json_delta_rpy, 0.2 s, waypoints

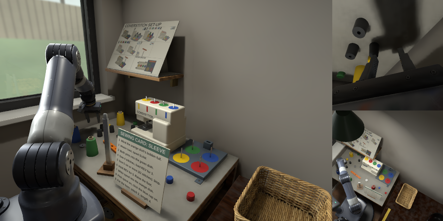R 464 484 77, 23 22 -95, -71 70 -1, 48. Base. Camera -62 -491 520, 73 59 -33, 64 -77 4

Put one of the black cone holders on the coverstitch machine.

{"arm": {"position": {"x": 20.7, "y": -12.8, "z": 6.5}}}
